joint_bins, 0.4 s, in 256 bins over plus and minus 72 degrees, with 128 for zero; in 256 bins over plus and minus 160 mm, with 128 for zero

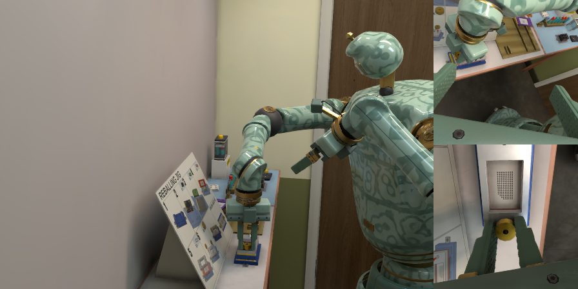R joints 107 -7 -107 63 -108 89 142, 558 74 762, 0 0 -100, -99 16 0, 22. L joints 64 65 -16 132 -95 89 -12, 438 181 1025, 24 -76 -60, -79 -52 34, 110. Torso joints 173. Camera 911 1238 1307, -22 -95 -22, -98 22 2

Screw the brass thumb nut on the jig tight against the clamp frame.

127 128 130 127 126 130 156 85 128 128 128 128 128 128 128 255 128
